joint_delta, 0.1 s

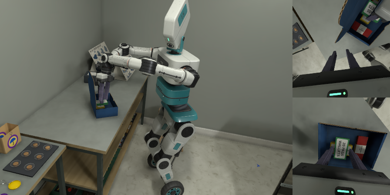R joints 93 24 -106 75 -84 76 -135, 548 -139 868, 1 0 -100, -9 100 0, 66. L joints 109 11 -108 72 -78 87 12, 555 85 997, 12 16 -98, -70 -69 -20, 40. Torso joints 361. Base. Camera 703 1317 1663, -30 -84 -46, -95 29 9

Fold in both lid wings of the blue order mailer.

R539550523553516515540500 L471534558426535493223500 B500500500
